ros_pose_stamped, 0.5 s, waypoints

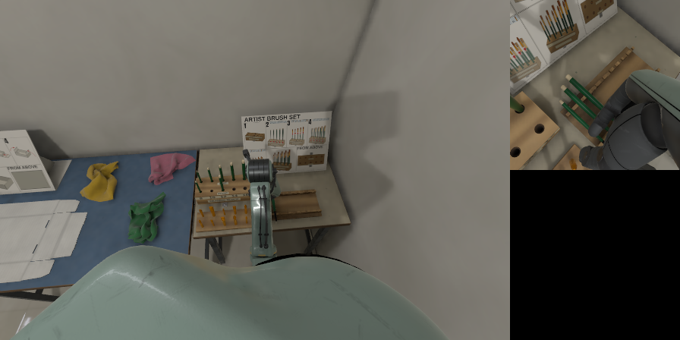R 417 316 918, -27 40 -88, 79 -44 -44, 6, tips 19 38 149, 21 75 150, 8 52 89, -14 49 80. Base. Head 40 54. Camera 86 46 1677, 45 37 -81, 64 -77 0
pose: {position: {x: 0.4169, y: 0.3160, z: 0.9176}, orientation: {x: -0.847, y: -0.471, z: 0.021, w: 0.245}}
gripper: {position: 0.0061}
thumb: {thumb_x: 0.0193, thumb_y: 0.0381, thumb_z: 0.1487}
index: {index_x: 0.0210, index_y: 0.0745, index_z: 0.1500}
middle: {middle_x: 0.0083, middle_y: 0.0520, middle_z: 0.0892}
ring: {ring_x: -0.0135, ring_y: 0.0486, ring_z: 0.0798}
base: {forward: 0.0000, left: 0.0000, turn_left: 0.000}
head: {pan: 0.692, tilt: 0.951}

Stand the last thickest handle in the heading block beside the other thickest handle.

pose: {position: {x: 0.5026, y: 0.2791, z: 0.8282}, orientation: {x: -0.851, y: -0.420, z: 0.265, w: 0.172}}
gripper: {position: 0.0060}
thumb: {thumb_x: 0.0194, thumb_y: 0.0383, thumb_z: 0.1486}
index: {index_x: 0.0209, index_y: 0.0745, index_z: 0.1499}
middle: {middle_x: 0.0074, middle_y: 0.0521, middle_z: 0.0885}
ring: {ring_x: -0.0135, ring_y: 0.0486, ring_z: 0.0799}
base: {forward: 0.0001, left: 0.0000, turn_left: 0.000}
head: {pan: 0.690, tilt: 0.951}
